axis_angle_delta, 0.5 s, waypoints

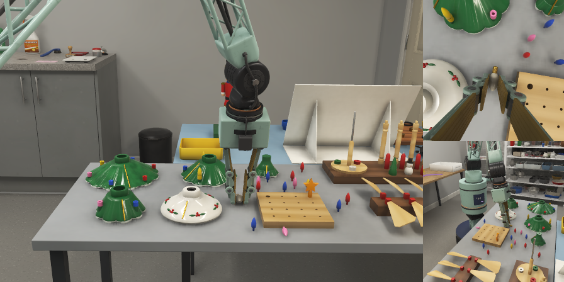R 775 -123 28, 16 12 -98, 61 -79 0, 21. Base. Camera -134 -677 513, 78 55 -30, 58 -81 1

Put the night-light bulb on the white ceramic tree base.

position: -0.2 0.1 2.3; rotation: -0.85 0.52 0.00 1.0; gripper: 1.5
base: 0.0 0.0 0.0
